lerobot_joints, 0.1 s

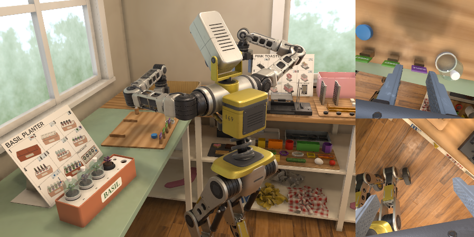R joints 3 106 31 119 -58 110 -141, 281 -350 1117, 0 0 -100, 0 -100 0, 110. L joints 89 20 -79 82 88 -101 103, 485 65 966, 0 0 -100, 65 -76 -1, 36. Torso joints 372. Base. Camera -924 927 1583, 76 -52 -39, -58 -81 -6
{"right_j1.pos": 2.9, "right_j2.pos": 106.0, "right_j3.pos": 31.2, "right_j4.pos": 119.2, "right_j5.pos": -57.7, "right_j6.pos": 109.6, "right_j7.pos": -140.9, "right_grip.pos": 100, "left_j1.pos": 88.9, "left_j2.pos": 19.9, "left_j3.pos": -79.1, "left_j4.pos": 82.5, "left_j5.pos": 87.7, "left_j6.pos": -100.6, "left_j7.pos": 102.8, "left_grip.pos": 33, "t1.pos": 371.8, "forward.pos": 0.0, "left.pos": 0.0, "turn_left.pos": 0.0}

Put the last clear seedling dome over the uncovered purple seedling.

{"right_j1.pos": 2.9, "right_j2.pos": 105.9, "right_j3.pos": 31.2, "right_j4.pos": 119.2, "right_j5.pos": -57.7, "right_j6.pos": 109.6, "right_j7.pos": -140.9, "right_grip.pos": 100, "left_j1.pos": 88.4, "left_j2.pos": 9.8, "left_j3.pos": -80.0, "left_j4.pos": 68.4, "left_j5.pos": 85.1, "left_j6.pos": -98.1, "left_j7.pos": 99.6, "left_grip.pos": 33, "t1.pos": 371.7, "forward.pos": 0.0, "left.pos": 0.0, "turn_left.pos": 0.0}
